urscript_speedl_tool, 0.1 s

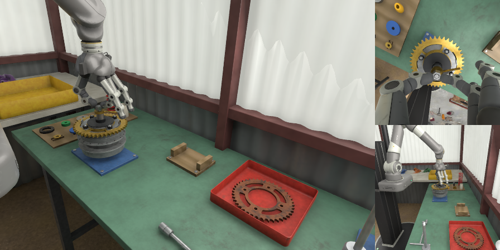R -277 310 755, 0 100 1, 97 0 -23, 13, tips 0 -21 159, 30 97 175, 0 16 160, -30 96 175. Base. Camera 1243, 2 44 90, 100 -5 0

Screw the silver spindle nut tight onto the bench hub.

speedl(in_tool([-0.002, -0.004, 0.001, -0.02, -0.02, 1.98]), a=5)
rq_move(255)
set_thumb([0.000, 0.000, 0.000])
set_index([0.000, 0.000, 0.000])
set_middle([0.000, 0.000, 0.000])
set_ring([0.000, 0.000, 0.000])
set_base([0.000, 0.000, 0.00])
